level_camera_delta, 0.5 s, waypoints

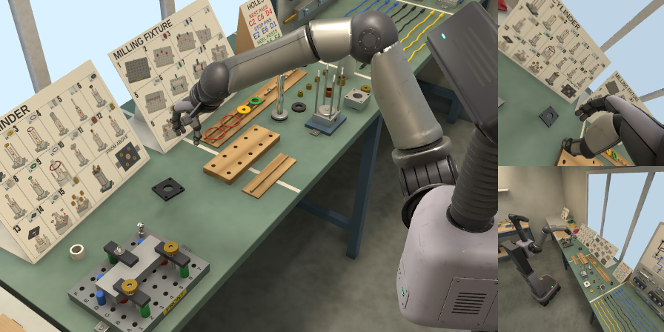R -137 755 995, 0 100 -1, -69 1 72, 40, tips 12 13 104, 20 65 105, 6 66 105, -8 34 56. Base. Camera 1819, 0 65 76, 100 1 0

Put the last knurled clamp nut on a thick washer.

R504492532501484500499t500500500i501500500m500500500r500500500 B500500500
